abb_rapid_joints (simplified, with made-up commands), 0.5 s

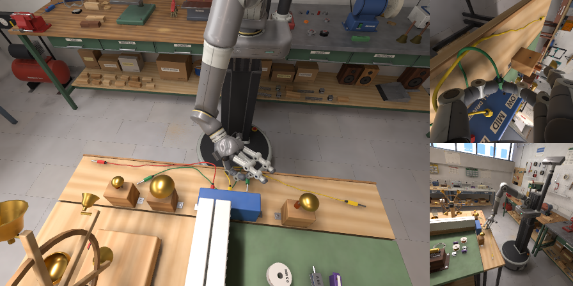R joints 9 59 -12 115 93 73 157, 629 20 63, 57 60 -56, 19 57 80, 6, tips 0 -18 159, 30 95 176, 0 12 160, -30 98 175. Torso joints 909. Base. Camera 999 -61 760, -60 -6 -80, -8 100 -1
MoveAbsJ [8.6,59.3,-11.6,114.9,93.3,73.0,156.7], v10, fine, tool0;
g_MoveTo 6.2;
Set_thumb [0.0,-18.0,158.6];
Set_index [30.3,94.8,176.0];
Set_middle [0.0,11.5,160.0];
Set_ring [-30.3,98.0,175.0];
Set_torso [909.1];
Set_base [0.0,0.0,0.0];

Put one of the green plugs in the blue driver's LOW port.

MoveAbsJ [8.6,59.4,-11.6,114.4,93.1,72.8,157.2], v10, fine, tool0;
g_MoveTo 0.0;
Set_thumb [0.0,-5.4,151.1];
Set_index [30.3,94.6,176.1];
Set_middle [0.0,-7.3,148.7];
Set_ring [-30.3,95.0,176.1];
